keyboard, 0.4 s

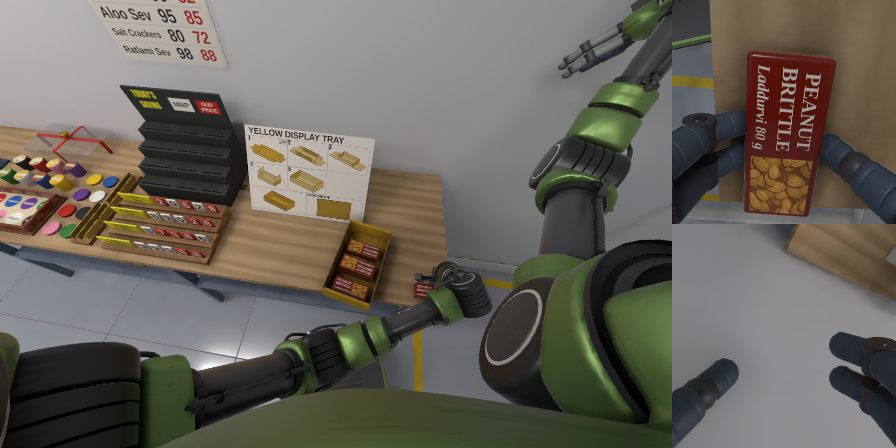R 565 298 615, -29 89 34, -90 -14 -40, 55, tips 0 -37 145, 12 36 146, -12 35 147. L 293 750 219, 0 100 0, 17 0 99, 40, tips 0 28 145, 12 -29 147, -12 -29 147. Base. Camera 769, 0 85 53, 100 0 0

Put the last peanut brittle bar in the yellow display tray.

L> a5 r69 w3 x15 thumb 0 -1 0
